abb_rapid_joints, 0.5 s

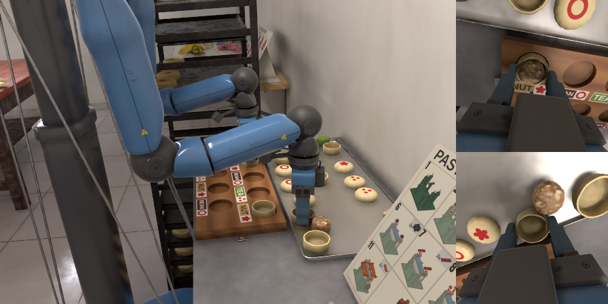R joints -9 0 102 0 -102 24, 429 -159 33, 0 0 -100, -26 -97 0, 53. L joints -16 -14 120 0 -106 16, 335 141 56, 0 0 -100, 0 -100 0, 50. Torso joints 745. Base. Camera 242 -934 544, 3 91 -40, 100 -6 -7
T_ROB_R: MoveAbsJ [-9.2,-0.2,102.3,-0.1,-102.3,24.0], vmax, fine, tool0;
T_ROB_R: g_MoveTo 53.0;
T_ROB_L: MoveAbsJ [-16.3,-13.8,119.8,-0.2,-105.9,16.4], vmax, fine, tool0;
T_ROB_L: g_MoveTo 50.4;
Set_torso [744.8];
Set_base [0.0,0.0,0.0];

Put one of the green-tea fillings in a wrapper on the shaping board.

T_ROB_R: MoveAbsJ [-12.1,-0.6,110.3,-0.1,-109.8,26.9], vmax, fine, tool0;
T_ROB_R: g_MoveTo 49.0;
T_ROB_L: MoveAbsJ [-7.7,-9.9,119.4,-0.1,-109.3,7.8], vmax, fine, tool0;
